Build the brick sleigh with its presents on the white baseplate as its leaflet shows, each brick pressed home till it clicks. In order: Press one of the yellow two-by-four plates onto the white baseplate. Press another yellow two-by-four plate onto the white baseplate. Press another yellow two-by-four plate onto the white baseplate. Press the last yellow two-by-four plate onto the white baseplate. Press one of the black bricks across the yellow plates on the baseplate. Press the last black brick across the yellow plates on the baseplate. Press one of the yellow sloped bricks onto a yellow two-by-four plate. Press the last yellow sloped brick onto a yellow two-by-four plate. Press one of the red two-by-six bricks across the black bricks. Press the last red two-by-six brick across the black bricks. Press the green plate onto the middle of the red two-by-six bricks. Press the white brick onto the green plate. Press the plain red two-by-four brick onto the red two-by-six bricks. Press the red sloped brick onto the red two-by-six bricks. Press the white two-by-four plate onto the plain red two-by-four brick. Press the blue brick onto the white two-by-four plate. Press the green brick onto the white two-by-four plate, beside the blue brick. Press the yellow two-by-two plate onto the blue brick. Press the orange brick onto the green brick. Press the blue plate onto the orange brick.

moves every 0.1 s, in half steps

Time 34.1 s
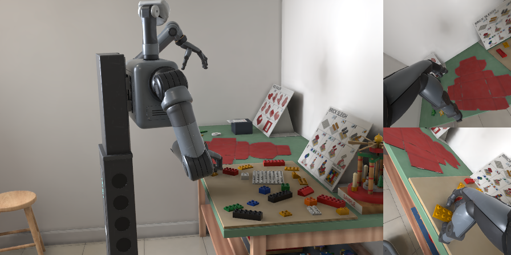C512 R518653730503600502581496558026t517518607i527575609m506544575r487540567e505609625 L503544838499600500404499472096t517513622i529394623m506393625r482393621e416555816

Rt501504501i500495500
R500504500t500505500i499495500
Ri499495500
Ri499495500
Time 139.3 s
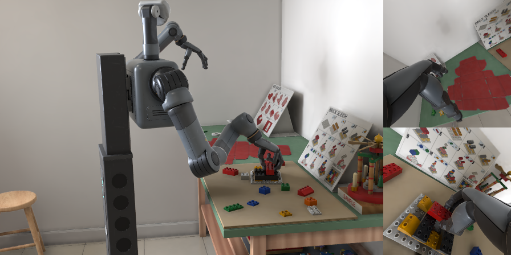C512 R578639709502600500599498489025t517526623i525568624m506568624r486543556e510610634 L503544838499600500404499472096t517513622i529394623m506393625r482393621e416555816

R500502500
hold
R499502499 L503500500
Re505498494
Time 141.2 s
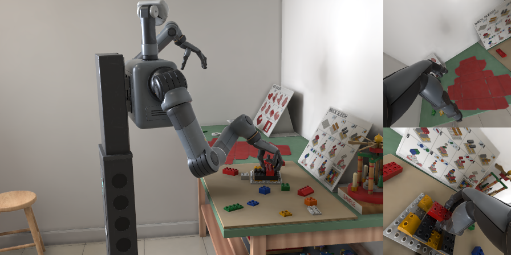C512 R578641709503600500599497489025t516526623i525567624m506568624r486543556e510610633 L502543837500600500404500472096t517513622i529394623m506393625r482393621e416555816

R500512500t500501500i500499500m500499500
R500506500t500499500i500501500m500501500
R500500500t500499500i500501500m500501500
Rt500499500i500502500m500502500
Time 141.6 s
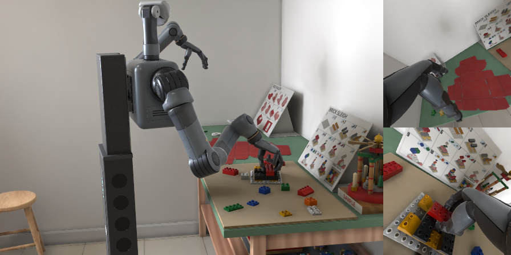C512 R578641709501600500599499489030t516523623i526569625m506570624r486543556e510610633 L503544838499600500404499472096t517513622i529394623m506393625r482393621e416555816

Rt500498500i500502500m500502500
R500498500t501491500i501509500m500509500r500498504
Rt501493500i501508500m500508500r500497506 L503500500
Ri500504500m500504500r500498507
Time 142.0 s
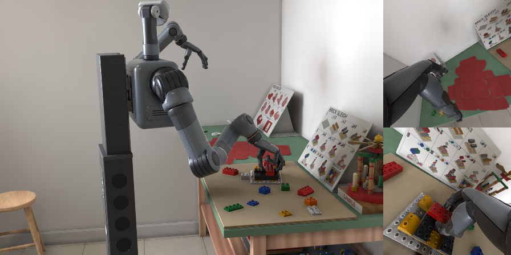C512 R578640709501600500599499489045t516516623i526577625m506578624r487540561e510610633 L504544838499600500404499472096t517513622i529394623m506393625r482393621e416555816

Rt500499500r500500506
Rr500500504 L497500500
R500492500t500501500
R499484501r500500501
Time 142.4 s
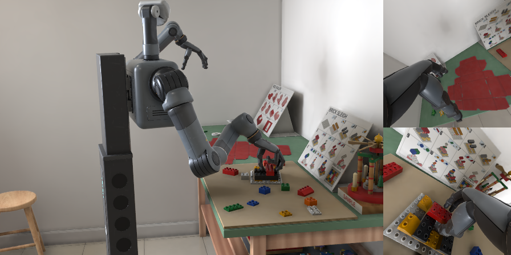C512 R578639709501600500599499489044t516516623i526577625m506577624r487540566e511610633 L503543838499600500404499472096t517513622i529394623m506393625r482393621e416555816

R502472513r500500501
R507466525500498500500t500497500i500503500m500503500
R514472553500496500500t500491500i501509500m500509500
R520484577499494501500t500486500i501514500m500514500e543486563
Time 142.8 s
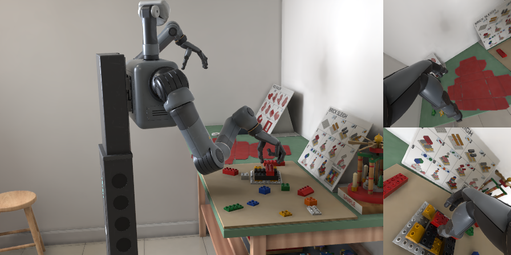C512 R581633719501600499600499492061t516508624i527586625m506586624r487540567e517608643 L503543838499600500404499472096t517513622i529394623m506393625r482393621e416555816

R523494591499494501500t500483500i502516500m500516500e545480573
R524498596500494500500t500483500i502516500m500517501e549472571
R524498599501494501500t501484498i501512499m500516500e566456562
R522500598501494501500i501508499e572442557
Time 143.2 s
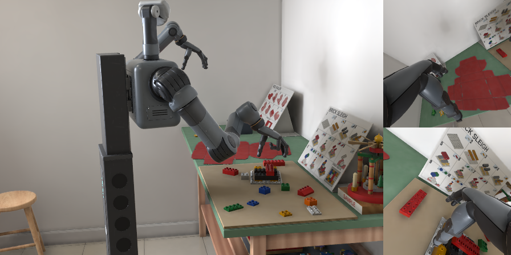C512 R585633738500600499600500495096t517490623i529602625m506604625r487540567e527602655 L503544838499600500404499472096t517513622i529394623m506393625r482393621e416555816

R523506591503494500500i500505499e556444558
R522514584e529458566
R518528570501496501500
R513538555
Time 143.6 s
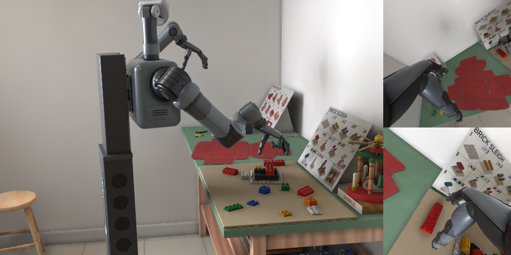C512 R590637755500600499600500498096t517487622i529604624m506607624r487540567e534593669 L503544838499600500404499472096t517513622i529394623m506393625r482393621e416555816

R509536535501498499500
R507526519501498499500
R502514507
hold
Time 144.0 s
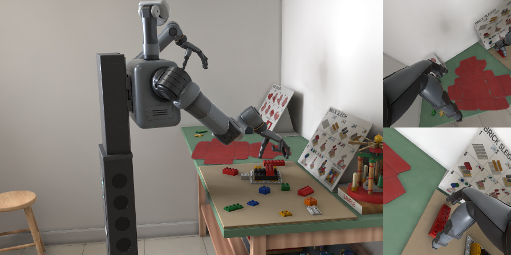C512 R591641759500600499600500499096t517487622i529604624m506607624r487540567e533591675 L503544838499600500404499472096t517513622i529394623m506393625r482393621e416555816

R500500500
hold
hold
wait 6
R503506497
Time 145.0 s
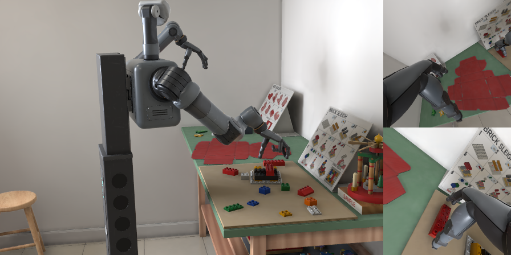C512 R591642759500600499600500499096t517487622i529604624m506607624r487540567e533591675 L503544838499600500404499472096t517513622i529394623m506393625r482393621e416555816

R505512497500498500500
R504520498
R501524499t500509502i500498501m500497500
R497520500t500512502i500495501m500495500
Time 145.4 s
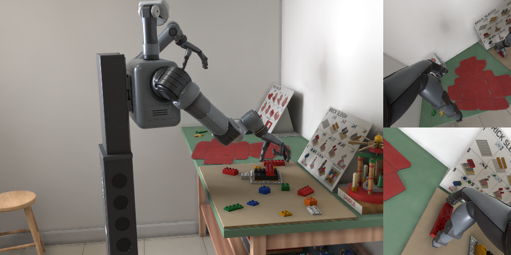C512 R592646759500600499600500500094t517493623i529602625m506604624r487540567e532591675 L503544838499600500404499472096t517513622i529394623m506393625r482393621e416555816

R499514499m500495500
R500508500t500502500i500499500m500495500
Rt500509502i500495502m500496501
Rt500527502i499486503m500488501r500500498
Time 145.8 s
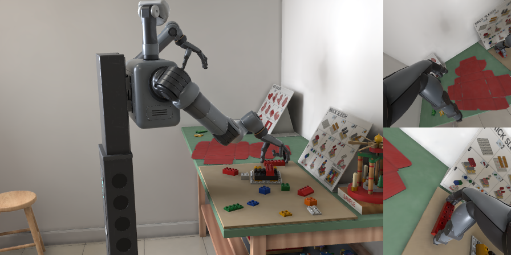C512 R592647759500600499600500500092t517494623i529602625m506602624r487540567e532592675 L503544838499600500404499472096t517513622i529394623m506393625r482393621e416555816

Rt502544499i498478503m500480500r500500497
Rt503550496i498475503m500477499r500500497
Ri498476503r500500497
Ri498476503r500500497
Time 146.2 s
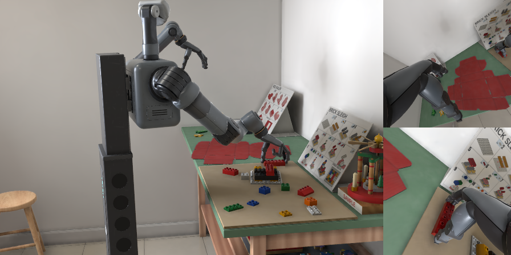C512 R591647759500600499600500500089t516495623i529601625m506601624r487540563e532591675 L503544838499600500404499472096t517513622i529394623m506393625r482393621e416555816

R500498497i498476503r500500497
R498490496500498500500r500500497
R495472488500490500500 L501500499
R490458475500480500500t505549496r500501497
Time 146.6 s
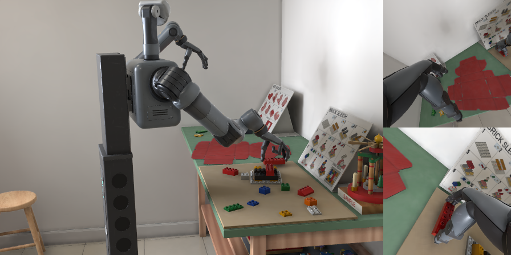C512 R591643757500600499600500505089t515496623i529601625m506601624r487540559e533592672 L503544838499600500404499472096t517513622i529394623m506393625r482393621e416555816

R485446463500470500500e520508427
R482442457500466500500
R481448456500464500500r500501499
R481462456500464500500
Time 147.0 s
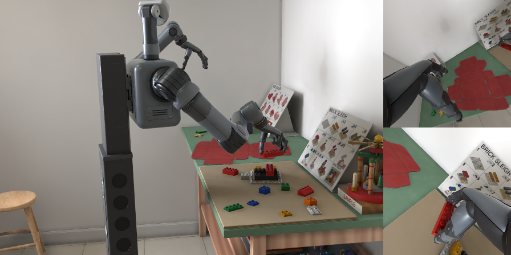C512 R587631748501600500595499531089t516496623i529601625m506601624r487542557e536594656 L503544838499600500404499472096t517513622i529394623m506393625r482393621e416555816

R481476456500462500500
R481488456499462501500
R481496456499464501500
R481498456500464500500t506548496r500501500e500488428
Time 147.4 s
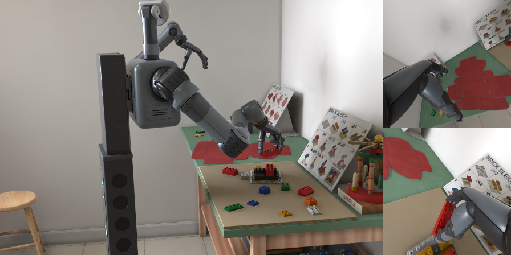C512 R582629737501600500581499559089t516496623i529601625m506601624r486542557e536593636 L503544838499600500404499472096t517513622i529394623m506393625r482393621e416555816

R481500456500464500500
R479500454500464503500
R481500456500464503500
R481500456500462500500
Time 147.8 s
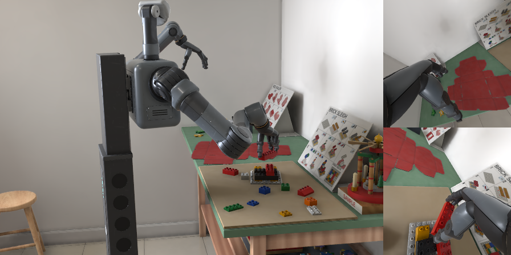C512 R578629728500600500564500577089t517496624i529601625m506601624r486543557e536590625 L503544838499600500404499472096t517513622i529394623m506393625r482393621e416555816

R481500456500462500500
R481500456499464501500
R481500456499464501500
R481500456499464501500
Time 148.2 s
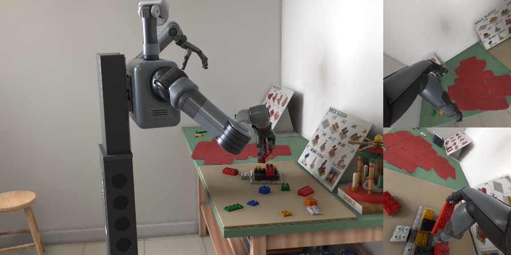C512 R573629718500600499539500592089t517496623i529601625m506601624r486543557e534583613 L503544838499600500404499472096t517513622i529394623m506393625r482393621e416555816

R481500459500464500500
R482498463500466500500
R485500465499472501500
R489504474499478501500
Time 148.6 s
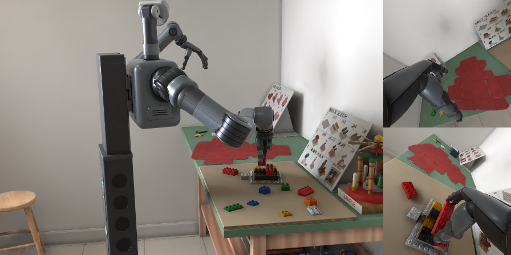C512 R570629710500600499517501599089t517496623i529601625m506601624r486543557e534576604 L503544838499600500404499472096t517513622i529394623m506393625r482393621e416555816

R492510482499486501500
R497514489499492501500
R498510493
R500504497500498500500
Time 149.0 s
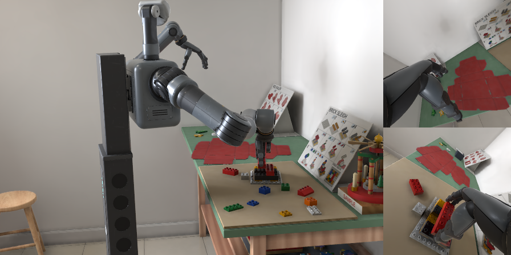C512 R569632708499600499511501599089t517496623i529601625m506601624r486543557e533574603 L503544838499600500404499472096t517513622i529394623m506393625r482393621e416555816

hold
hold
hold
hold
hold
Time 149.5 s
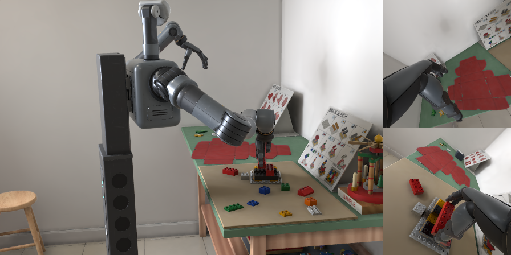C512 R569632708500600499511501599089t517496623i529601625m506601624r486543557e533574603 L503544838499600500404499472096t517513622i529394623m506393625r482393621e416555816

R500502500
R500504500500500503500
R499512501
R500518500
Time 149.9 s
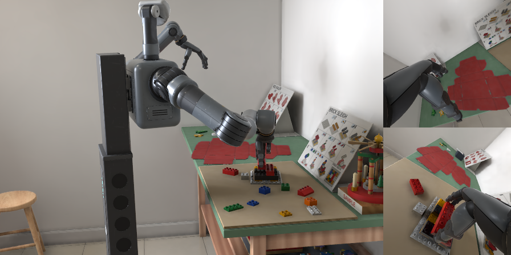C512 R569633708498600499511501599089t517496624i529601625m506601624r486543557e533575603 L503544838499600500404499472096t517513622i529394623m506393625r482393621e416555816

R501522499
R503522500
R503516500
R503510500
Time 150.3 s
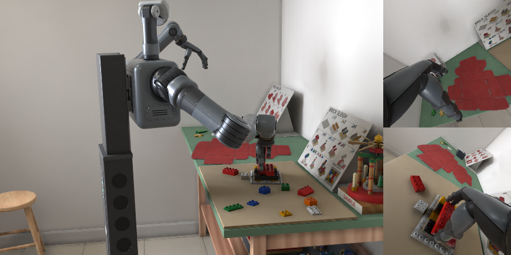C512 R569637708498600499511501599089t517496624i529601625m506601624r486543557e533576604 L503544838499600500404499472096t517513622i529394623m506393625r482393621e416555816

R501508501
R500508503
R499510501
R499516499
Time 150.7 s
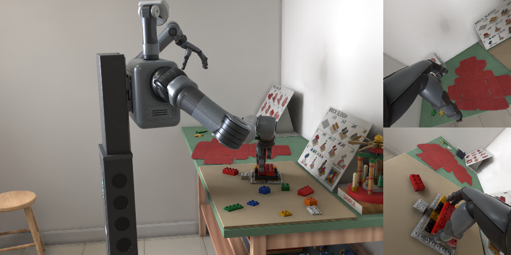C512 R570638708499600499511501599089t517495623i529601625m506601624r486543557e533577605 L503544838499600500404499472096t517513622i529394623m506393625r482393621e416555816

R499524499
R499530499
R499532499t502549496i498476503
R500536497
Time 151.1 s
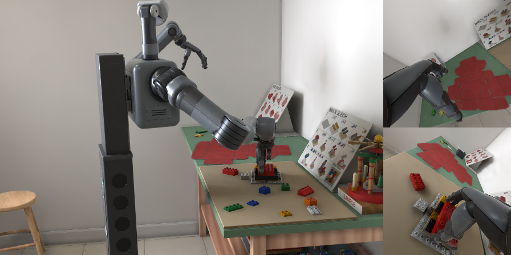C512 R570640709500600500511500599089t517495623i529601625m506600624r486543557e533578605 L503543837500600500404500472096t517513622i529394623m506393625r482393621e416555816

R500536497
hold
hold
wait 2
R498524496
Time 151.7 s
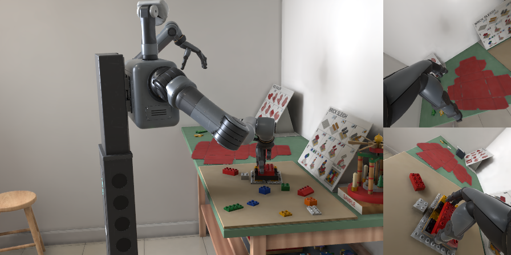C512 R570640709500600500511500599089t517494623i528600625m506600624r486543557e533578605 L502543837500600500404500472096t517513622i529394623m506393625r482393621e416555816

R498514496
R500506497
R500502497
hold
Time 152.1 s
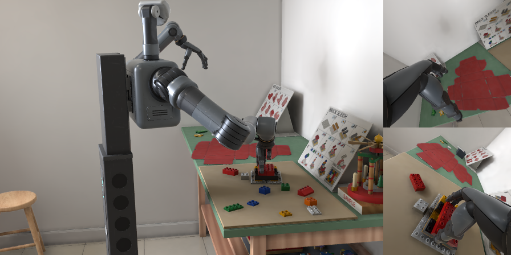C512 R570639709498600499511501599089t516495623i528601625m506600624r486543557e533578605 L503544838499600500404499472096t517513622i529394623m506393625r482393621e416555816

R500502497500500500500
L501500499
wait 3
Rt502537500i499482502m500483500
R500500500t501512502i500494502m500494501
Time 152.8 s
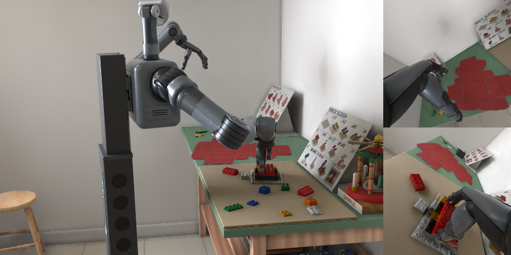C512 R570639708498600499512501599089t515495623i529601625m506601624r486543557e533577605 L503544838499600500404499472096t517513622i529394623m506393625r482393621e416555816

Rt500499500i500501500m500501500
Rt500499500i500501500m500501500 L499500501
R500496500t500499500i500501500m500502500
R500488500t500499500i500502499m500502500
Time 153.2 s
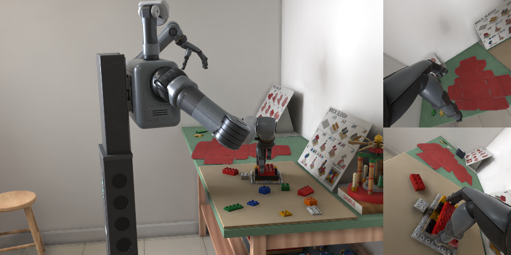C512 R570639708498600499512501599094t515492623i529603625m506603624r486543557e533577604 L503544838499600500404499472096t517513622i529394623m506393625r482393621e416555816

R500480500t501496499i500503499m500505500r500499501
R500480500t501495499m500504500r500499505
R500484500r500497507
R500488500t501499500i500502499r500498507
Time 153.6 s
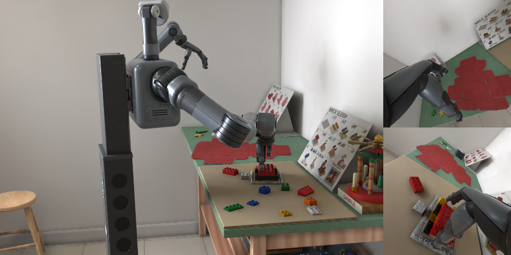C512 R570635708498600499512501599096t516487622i529605624m506607624r487541561e533576604 L503544838499600500404499472096t517513622i529394623m506393625r482393621e416555816

Rt501500500
R500498500r500500503
hold
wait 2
Rm500493500
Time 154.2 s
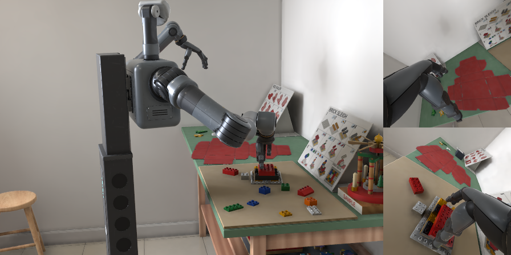C512 R570634708498600499511501599096t517487622i529602625m506607624r487540567e533575604 L503544838499600500404499472096t517513622i529394623m506393625r482393621e416555816

Rm500467495
Ri500503499m500445474
Rm500450458
Rm500473462
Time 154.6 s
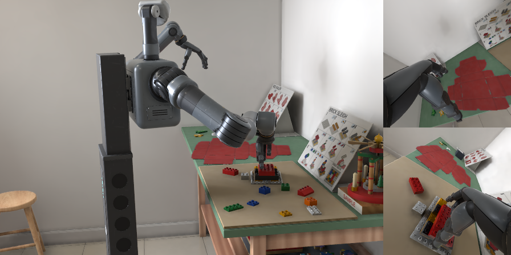C512 R570634708498600499511501599074t517487622i529603625m506552599r487540567e533575604 L503544838499600500404499472096t517513622i529394623m506393625r482393621e416555816

hold
Rm500497492
Rm500499495
Rm500500496
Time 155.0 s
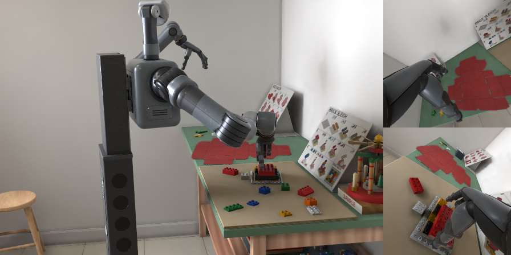C512 R570634708498600499511501599070t517487622i529603624m506543577r487540567e533575604 L503544838499600500404499472096t517513622i529394623m506393625r482393621e416555816

R499500499
R494500486500498500500
R487500470500494500500t500507502i500499501
R473500443501488499500t500514502i499493501
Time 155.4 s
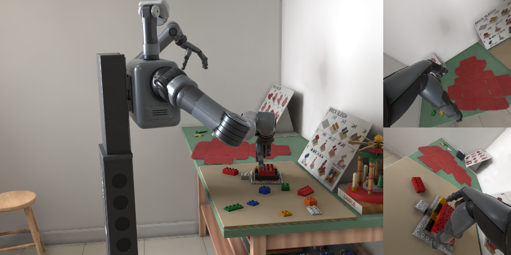C512 R568634705498600499510501600069t517488622i529603624m506544575r487540567e532574601 L503544838499600500404499472096t517513622i529394623m506393625r482393621e416555816

R460500419503484500500t500516499i499488501
R457500405503484500500t500512495i499488498e454426432
R455502400501482501500t500511489i499490494
R453502399500482500500t500512486i499490488
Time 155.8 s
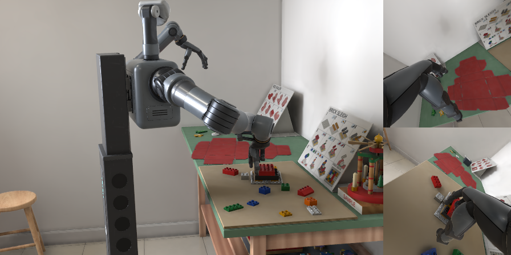C512 R559634686499600501497499600041t517508618i527587623m506544575r487540567e522559587 L503544838499600500404499472096t517513622i529394623m506393625r482393621e416555816

R454500402501482501500t500509489i499489486
R454500402501482501500t500503495i500494492 L500500500
R455502400501480501500t500502499i500497496
R455502400501480501500t500504499i500500501
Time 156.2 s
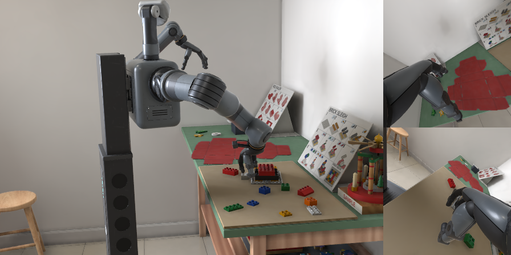C512 R549634664499600502484498599028t517516608i527577610m506544575r487540567e512538580 L503544838499600500404499472096t517513622i529394623m506393625r482393621e416555816

R455502400501482501500t500501500i500501499
R457512405501484501500t500502499i500499499
R460522407501484501500t500507499i499492497m500500497r500500498
R465538420500484503500t500499500i500498499m500500501r500500501
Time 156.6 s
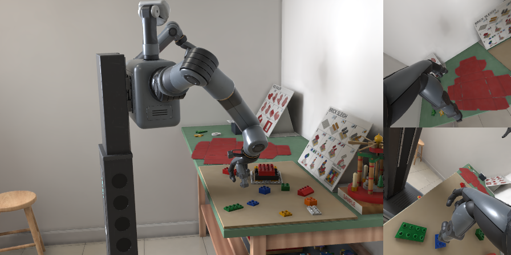C512 R540636643499600504472496596023t517520607i527575609m506544574r487540566e508522582 L503544838499600500404499472096t517513622i529394623m506393625r482393621e416555816

R472550435500488503500i500501500m500500501r500500501
R481544456501492501500r500500501
R487530472500494500500
R495516488
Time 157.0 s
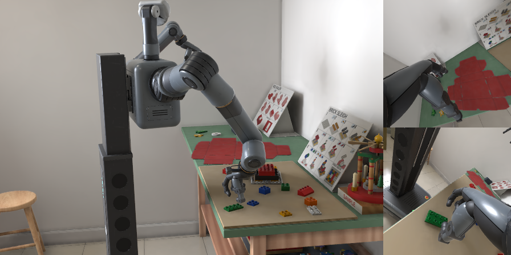C512 R535645632498600505465495593026t517517608i527575609m506544575r487540567e507526580 L503544837499600500404499472096t517513622i529394623m506393625r482393621e416555816

hold
R500500500
hold
hold
hold
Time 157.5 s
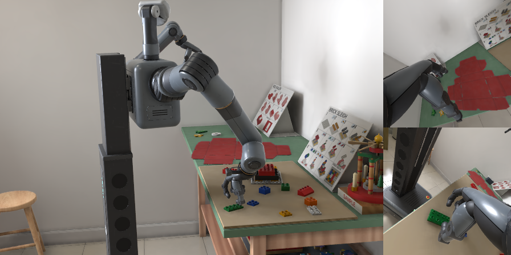C512 R535646632498600504464495593026t517517608i527575609m506544575r487540567e507527580 L503544838499600500404499472096t517513622i529394623m506393625r482393621e416555816

hold
R500506497500502500500
R497514495
R497524495
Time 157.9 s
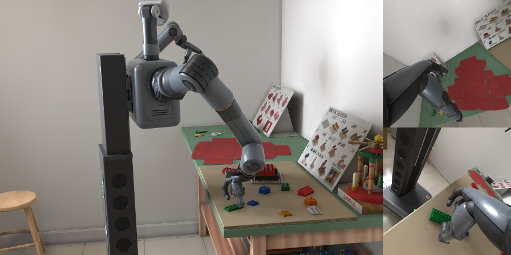C512 R535648631498600504465495594026t517517608i527575609m506544575r487540567e507528580 L503544838499600500404499472096t517513622i529394623m506393625r482393621e416555816

R500530497t500503500i500497500
R500528500t500505500i500495500
R500518500
R501508501t500503500i500495500
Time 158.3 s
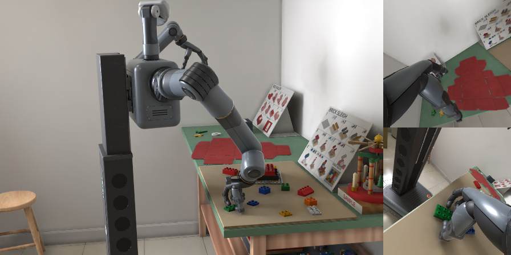C512 R535653631498600504465495594020t517521607i526571609m506544575r487540567e507533579 L503544838499600500404499472096t517513622i529394623m506393625r482393621e416555816

Ri500495500
Ri500495500
Rt500503500i500495500
Rt500504500i500495500
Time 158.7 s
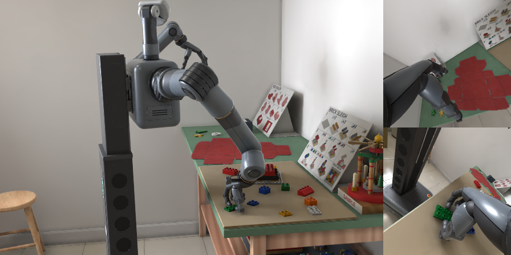C512 R535653631498600504465496594016t518522607i526565609m506544575r487540567e507533579 L503544838499600500404499472096t517513622i529394623m506393625r482393621e416555816

R499504501501500501500t500501500i500499499
Rt500501500i500498499m500500497r500500497
hold
Rm500500497r500500497
R500502503m500500497r500500497
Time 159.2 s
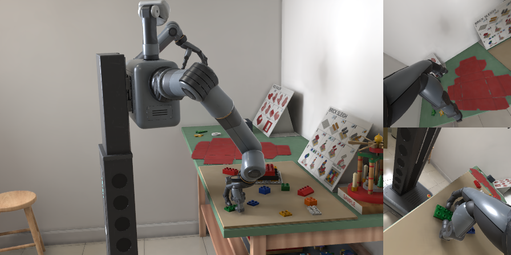C512 R535653631498600504465496594015t517523607i526565609m506544572r487540563e507534579 L503544838499600500404499472096t517513622i529394623m506393625r482393621e416555816

R500500503
Rm500500497r500501498
R499498501
R499494501
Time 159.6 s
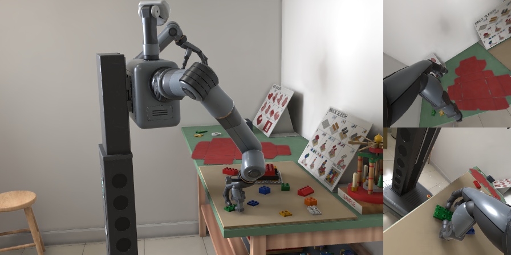C512 R535652631497600504465495594015t518523607i526565609m506544568r487541561e507533579 L503544838499600500404499472096t517513622i529394623m506393625r482393621e416555816

R499486501t500503500i500497499r500500499
R500474500
R502462504
R508452518500504500500
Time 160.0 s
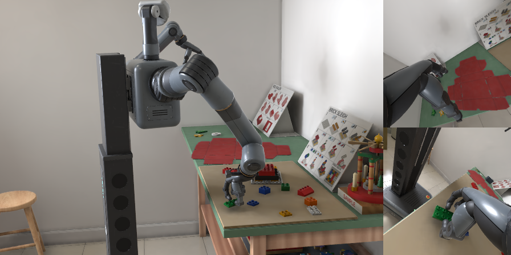C512 R535646632498600504466495594014t517524608i526565609m506544568r487541560e507528580 L503544838499600500404499472096t517513622i529394623m506393625r482393621e416555816

R517446534500508500500
R530450556500514500500
R540460576500518500500
R544476585500520500500
